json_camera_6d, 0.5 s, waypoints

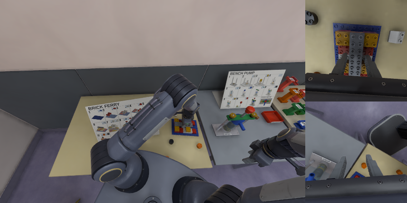R 446 257 540, 0 59 81, -79 49 -36, 46. L 218 156 832, 0 59 81, 10 -80 59, 41. Base. Camera 827, 0 -59 -80
{"right": {"position": [0.446, 0.257, 0.540], "rotation": [0.607, 0.642, -0.468, -0.794, 0.489, -0.360], "gripper": 0.046}, "left": {"position": [0.218, 0.156, 0.832], "rotation": [-0.995, -0.079, 0.057, 0.098, -0.802, 0.589], "gripper": 0.041}, "base": [0.000, 0.000, 0.000]}

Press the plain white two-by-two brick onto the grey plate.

{"right": {"position": [0.371, 0.218, 0.613], "rotation": [0.932, 0.294, -0.210, -0.362, 0.753, -0.550], "gripper": 0.046}, "left": {"position": [0.221, 0.098, 0.847], "rotation": [-0.945, -0.265, 0.191, 0.327, -0.762, 0.559], "gripper": 0.046}, "base": [0.000, 0.000, 0.000]}
